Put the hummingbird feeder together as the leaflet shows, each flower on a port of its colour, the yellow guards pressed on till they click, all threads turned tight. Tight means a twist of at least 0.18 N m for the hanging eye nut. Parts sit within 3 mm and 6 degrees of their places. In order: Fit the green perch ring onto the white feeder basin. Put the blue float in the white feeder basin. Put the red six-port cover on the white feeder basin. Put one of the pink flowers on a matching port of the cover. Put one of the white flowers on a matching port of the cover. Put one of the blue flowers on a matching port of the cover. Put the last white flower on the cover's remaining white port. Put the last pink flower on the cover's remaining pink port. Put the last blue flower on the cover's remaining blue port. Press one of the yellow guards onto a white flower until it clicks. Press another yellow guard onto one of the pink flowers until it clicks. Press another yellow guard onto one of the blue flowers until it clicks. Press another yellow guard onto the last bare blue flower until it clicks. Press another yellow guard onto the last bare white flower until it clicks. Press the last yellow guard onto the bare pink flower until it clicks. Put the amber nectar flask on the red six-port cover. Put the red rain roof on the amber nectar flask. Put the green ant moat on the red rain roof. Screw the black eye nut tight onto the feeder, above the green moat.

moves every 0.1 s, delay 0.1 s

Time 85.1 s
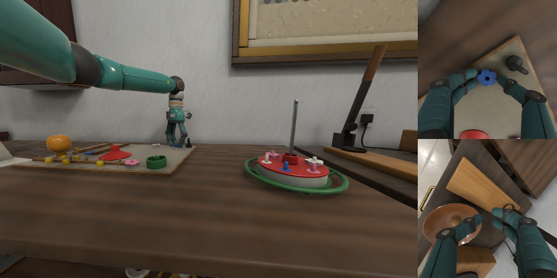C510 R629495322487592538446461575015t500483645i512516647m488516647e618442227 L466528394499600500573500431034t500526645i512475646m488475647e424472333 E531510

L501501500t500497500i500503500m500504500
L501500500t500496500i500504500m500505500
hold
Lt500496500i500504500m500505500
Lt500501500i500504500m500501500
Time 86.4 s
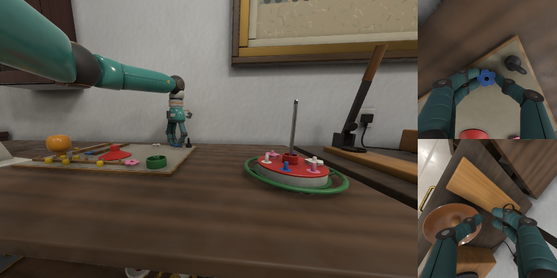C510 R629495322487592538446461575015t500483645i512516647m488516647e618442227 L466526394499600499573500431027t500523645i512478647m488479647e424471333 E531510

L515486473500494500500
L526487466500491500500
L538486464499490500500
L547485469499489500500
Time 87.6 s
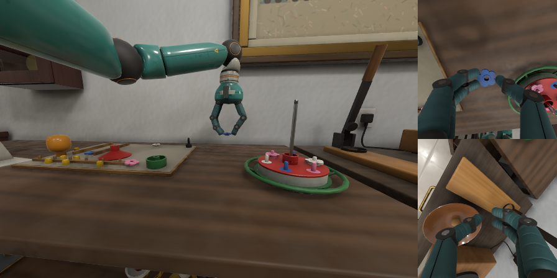C510 R629495322487592538446461575015t500483645i512516647m488516647e618442227 L518510362499600499594500466027t500523645i512478647m488479647e450468336 E531510

L552503470500490500500
L548508469500490500500
L545509469500491499500
L537509472500492499500
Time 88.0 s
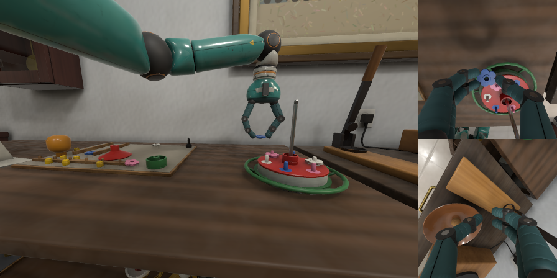C510 R629495322487592538446461575015t500483645i512516647m488516647e618442227 L540511349499600498598501481027t500523645i512478647m488479647e469467334 E531510

L528507477501494500500
L519506485500496500500
L512504490500497499500
L507503495
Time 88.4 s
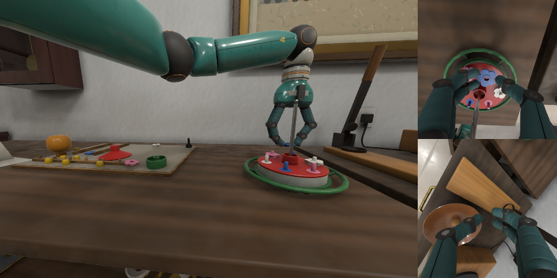C510 R629495322487592538446461575015t500483645i512516647m488516647e618442227 L553514339499600499600501490027t500523645i512478647m488479647e480468330 E531510

L503502497
L501501499
hold
hold
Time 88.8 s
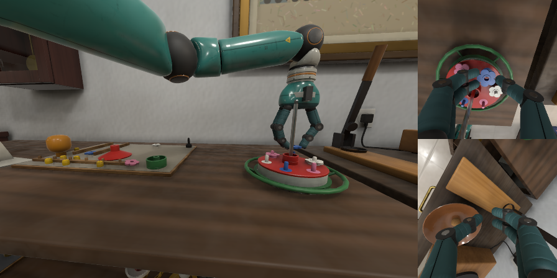C510 R629495322487592538446461575015t500483645i512516647m488516647e618442227 L556515337500600499600500492027t500523645i512478647m488479647e482469329 E531510

L500502499501500501500
L500504498
L500504498501500500500
L500503499
L500503500
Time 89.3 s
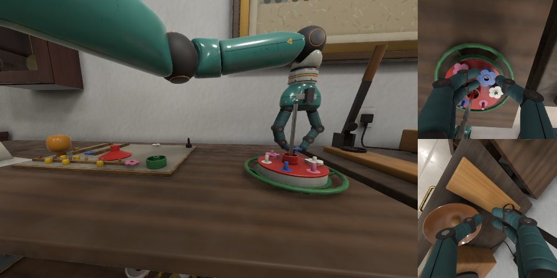C510 R629495322487592538446461575015t500483645i512516647m488516647e618442227 L556517337500600500600500492027t500523645i512478647m488479647e482469329 E531510

L500503500
L500504500
L500504500
L500506500
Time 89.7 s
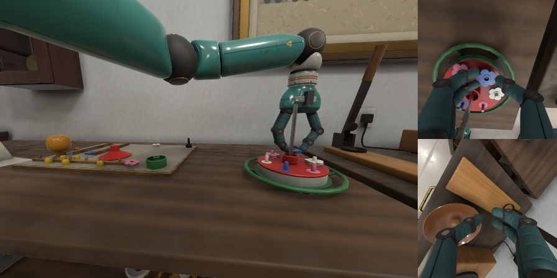C510 R629495322487592538446461575015t500483645i512516647m488516647e618442227 L555518337500600500600500492027t500523645i512478647m488479647e481470329 E531510

L500507500
L500507500
L500505500
hold
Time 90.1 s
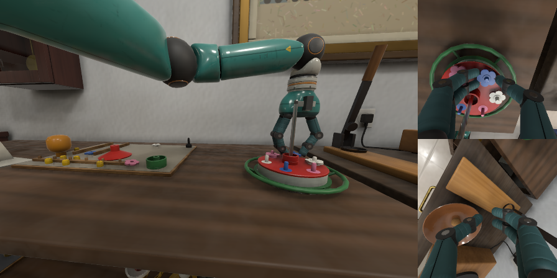C510 R629495322487592538446461575015t500483645i512516647m488516647e618442227 L555521337500600500600500492027t500523645i512478647m488479647e481471329 E531510

hold
Lt500499500i500502499m500501500
Li500501500
Lt500501500i500499500m500499500
L500500500t500502500i500497500m500498500
Lm500498500
hold
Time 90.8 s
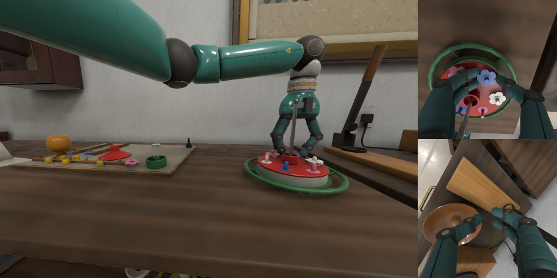C510 R629495322487592538446461575015t500483645i512516647m488516647e618442227 L555521337500600500600500492030t500524645i512477647m488478647e481472330 E531510

hold
hold
L500493501500499500500t500501500i500499500m500498500
L497485503500498500500
L488481510500493500500i500499500
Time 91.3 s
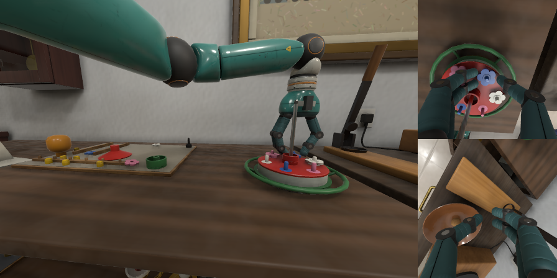C510 R629495322487592538446461575015t500483645i512516647m488516647e618442227 L555519337500600500600500493032t500525645i512475647m488476647e481471329 E531510

L478482518500488500500t500501500
L466485524500482500500
L456490526499478500500
L450495527499477500500
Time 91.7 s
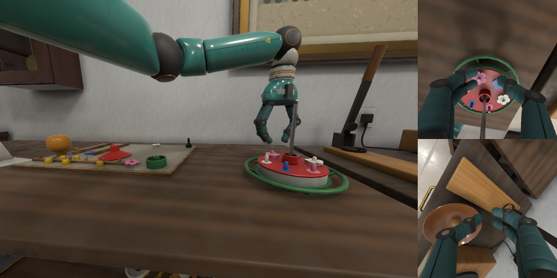C510 R629495322487592538446461575015t500483645i512516647m488516647e618442227 L544512345500600500599500514034t500526645i512475647m488475647e473468333 E531510

L448498526500477501500
L448500525500477501500
L448501525500477500500
L447503525500477500500
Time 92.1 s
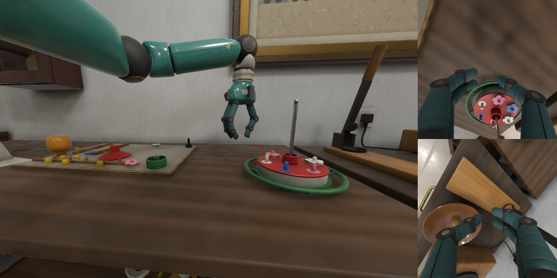C510 R629495322487592538446461575015t500483645i512516647m488516647e618442227 L522511357500600500588500547034t500526645i512475647m488475647e453467336 E531510

L447503525499477500500
L448503525499477500500
L449503525500477500500
L448504526500477501500
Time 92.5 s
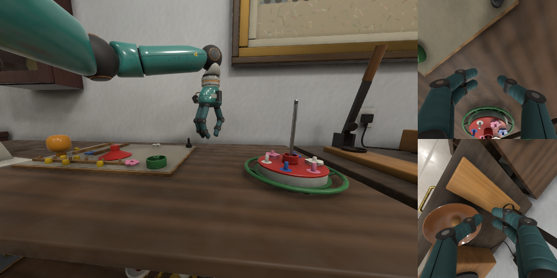C510 R629495322487592538446461575015t500483645i512516647m488516647e618442227 L499513368501600499567500574034t500526645i512475647m488475647e434467335 E531510

L448504527500477501500
L449505527500477500500
L449505527500476500500
L449505527500476500500
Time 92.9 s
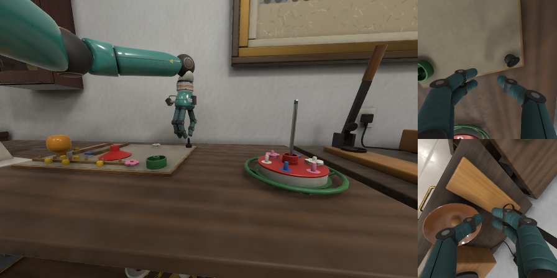C510 R629495322487592538446461575015t500483645i512516647m488516647e618442227 L476515379501600499537501593034t500526645i512475647m488475647e421465331 E531510

L450505528501477500500
L452506527501478501500
L455506525500479501500
L463505521500482500500
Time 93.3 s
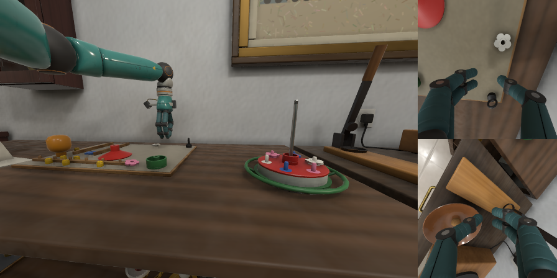C510 R629495322487592538446461575015t500483645i512516647m488516647e618442227 L455517391501600499503501600034t500526645i512475647m488475647e414465329 E531510

L471504517501486500500
L481502512501491501500
L488501507500494501500
L494501504
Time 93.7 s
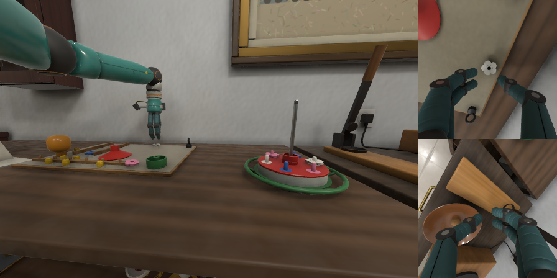C510 R629495322487592538446461575015t500483645i512516647m488516647e618442227 L444519398501600500484501599034t500526645i512475647m488475647e414466329 E531510

L496501503501498500500
hold
hold
hold
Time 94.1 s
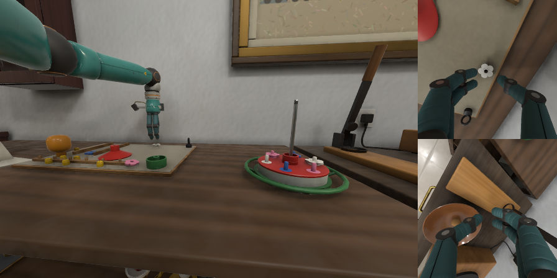C510 R629495322487592538446461575015t500483645i512516647m488516647e618442227 L442519399501600500482500598034t500526645i512475647m488475647e414466329 E531510

L500507499
L500515498500499500500
L500518499
L500516499
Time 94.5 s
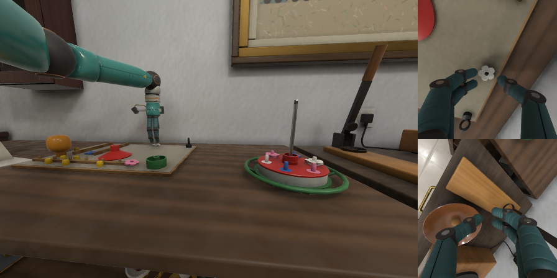C510 R629495322487592538446461575015t500483645i512516647m488516647e618442227 L442523398501600500481500598034t500526645i512475647m488475647e414467329 E531510

L500512500
L500508500
L500505500
L501503500
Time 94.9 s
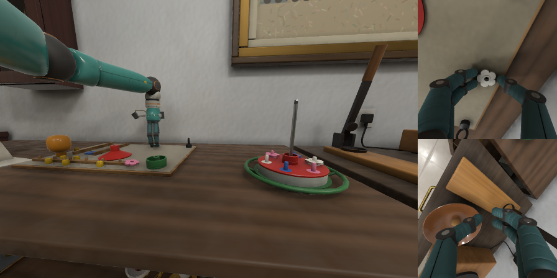C510 R629495322487592538446461575015t500483645i512516647m488516647e618442227 L442528398501600500481500598034t500526645i512475646m488475647e413469328 E531510

L500503500m500499500
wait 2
L500502500t500495500i500504500m500504500
L501500501
Lt500499500
Lt500501500i500504501m500504501
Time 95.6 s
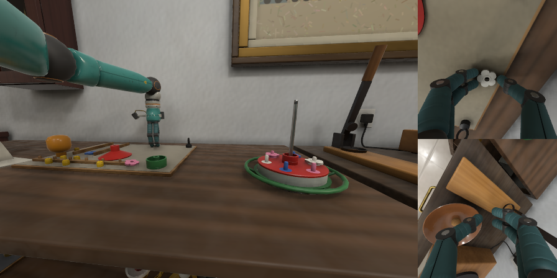C510 R629495322487592538446461575015t500483645i512516647m488516647e618442227 L442528398501600500481500598031t500525646i512477646m488478646e413469329 E531510

L500500499i500504501m500504501
Li500504500m500505500
Li500506500m500506500
Li500506500m500503500
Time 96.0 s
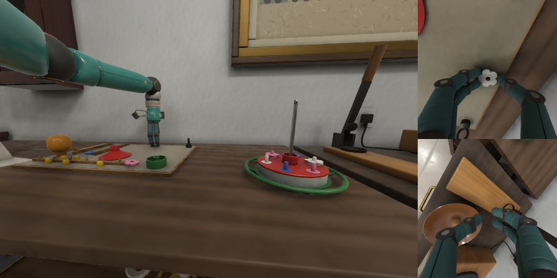C510 R629495322487592538446461575015t500483645i512516647m488516647e618442227 L442527398501600500481500598028t500526646i512481647m488481647e413469329 E531510

Lt500498500i500501500
L500500501t500495499i500501499m500502499
L500494501
L502487498t500494499i500502499m500503499
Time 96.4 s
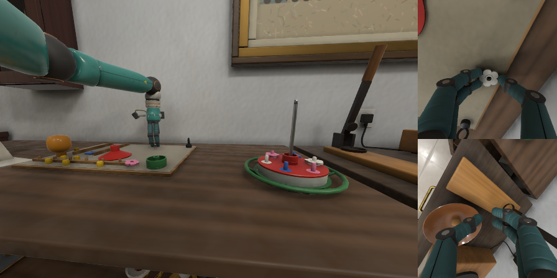C510 R629495322487592538446461575015t500483645i512516647m488516647e618442227 L442527398501600500481500598027t500527646i512482647m488483647e413469329 E531510

L512485491500499500500i500503499
L523487483500498500500
L533487475500498500500
L539487469499498500500
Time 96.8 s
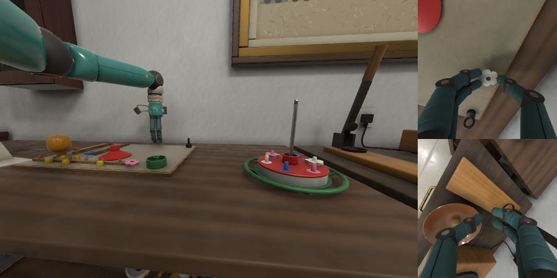C510 R629495322487592538446461575015t500483645i512516647m488516647e618442227 L447522395501600501480500598026t500526646i512482647m488483647e412466328 E531510

L543487466499497500500e501491500
L545488466499497500500
L546488466500497500500
L545490466499497500500
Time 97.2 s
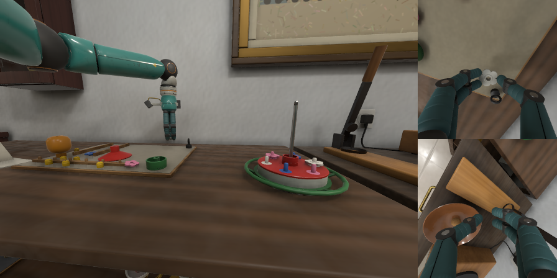C510 R628495322487591538446461575015t500483645i512516647m488516647e618442227 L465517380501600501476500597026t500525646i512482647m488483647e412464327 E531510

L545489466499497499500
L545490465499497499500
L546492465500497500500
L546493466500498500500
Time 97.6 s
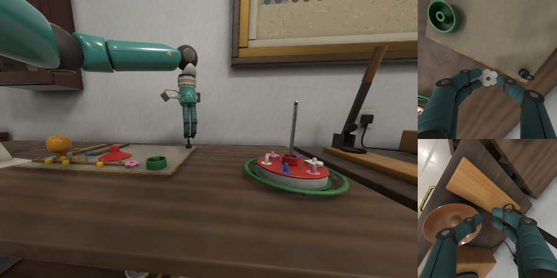C510 R628496322487592538446461575015t500483645i512516647m488516647e618442227 L485512365501600500471500596026t500525646i512482647m488483647e419464330 E531510

L546496466499498500500
L546498465499497500500e534503509
L546502465500497500500e538503508
L546505465500497500500e539505506
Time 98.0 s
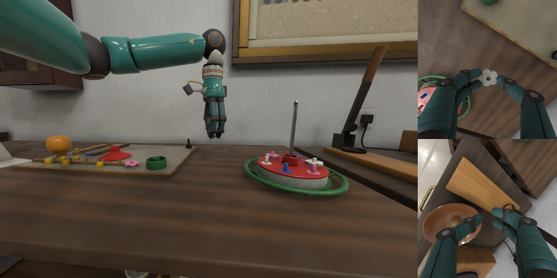C510 R628496322487592538446461575015t500483645i512516647m488516647e618442227 L505510350501600500468500595026t500525646i512482647m488483647e432466335 E531510

L544507467500497499500
L541509469500498499500
L534509475499498500500
L526508481
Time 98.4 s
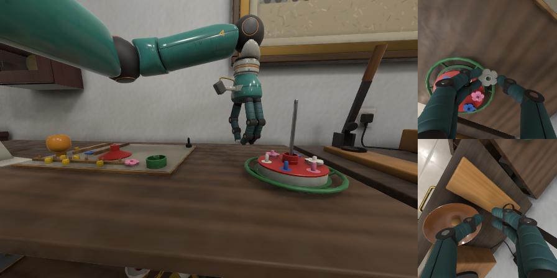C509 R630495324487592538446461575015t500483645i512516647m488516647e620442229 L526513337501600501464500593026t500525646i512482647m488483647e451469338 E531510

L517506487500499499500
L511504491
L506502495
L504501498
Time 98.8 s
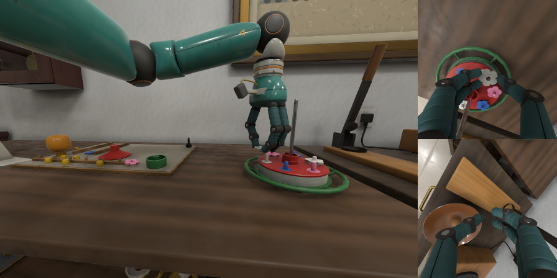C510 R630495324487592538446461575015t500483645i512516647m488516647e620442229 L534516331501600500462500593026t500525646i512482647m488483647e460471337 E531510

L502500499
hold
hold
L501502499501500499500
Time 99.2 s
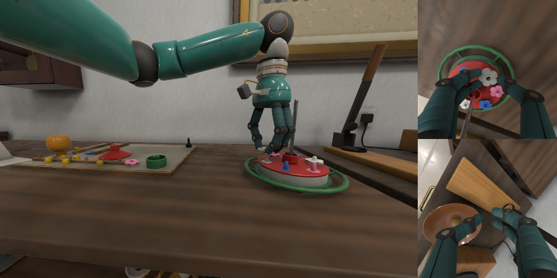C510 R630495324487592538446461575015t500483645i512516647m488516647e620443229 L535516330501600500462500593026t500525646i512482647m488483647e461471337 E531510

L503504498
L502504499501500499500
L501503500
L500503500
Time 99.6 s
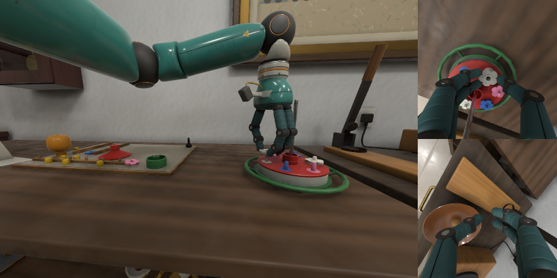C510 R630496324487592538446461575015t500483645i512516647m488516647e620443229 L536517330503600502462500593026t500525646i512482647m488483647e461471337 E531510

L500503500
L500504500
L500505500
L500507500
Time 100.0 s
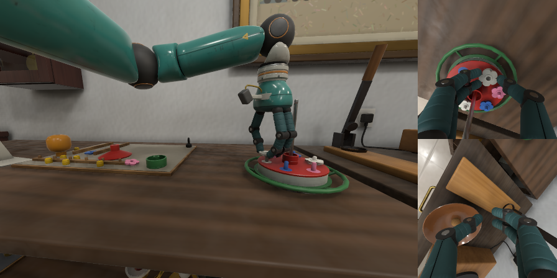C510 R630495324487592538446461575015t500483645i512516647m488516647e620443229 L536518330503600502462499593026t500525646i512482647m488483647e461472337 E531510

L500508500
L500506500
L500504500
hold
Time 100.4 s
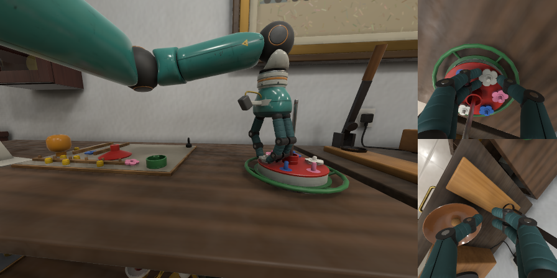C510 R630496324487592538446461575015t500483645i512516647m488516647e620443229 L536521330503600502462500593026t500525646i512482647m488483647e460474337 E531510

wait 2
Lt500498499i500501499m500502499
Lt500501500i500501500m500501500
Lt500502500i500498500m500498500
Lt500503500i500497500m500497500
Lt500503500i500496500m500496500
hold
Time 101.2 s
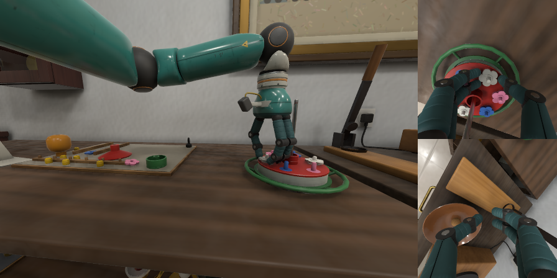C510 R630495324487592538446461575015t500483645i512516647m488516647e620443229 L536522330503600502462499593031t500528646i512480647m488481647e460474337 E531510

Lt500499500
Lt500498500m500499500
Li500499500
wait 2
L499493500t500501500i500499500m500499500
L495487500500501500500
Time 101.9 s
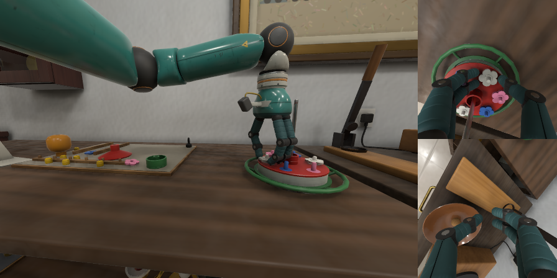C510 R630496324487592538446461575015t500483645i512516647m488516647e620443229 L536522330503600502462500593033t500528646i512478647m488478647e460474337 E531510

L484487501500504500500t500500499i500497500m500496500
L470491502500507501500t500499499
L458494504499511501500
L450497506499513501500t500499500m500499499
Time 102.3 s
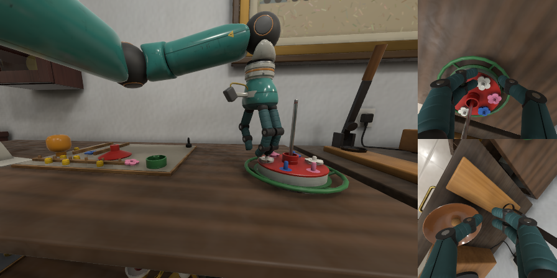C509 R630496324487592538446461575015t500483645i512516647m488516647e620443229 L527516330502600502469499595035t500528645i512475647m488475647e454471338 E531510

L445499507499514500500
L444501507500515500500
L444501508500515501500
L445501508499515501500
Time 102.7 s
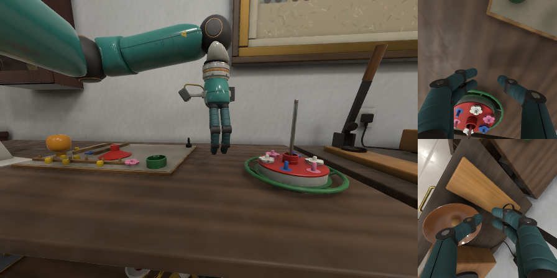C510 R630495324487592538446461575015t500483645i512516647m488516647e620443229 L503516333503600501491499600035t500527645i512475647m488475646e430469336 E531510

L445502508499514501500e448479476
L445502508500514501500
L445502508500515501500
L445503507499515501500
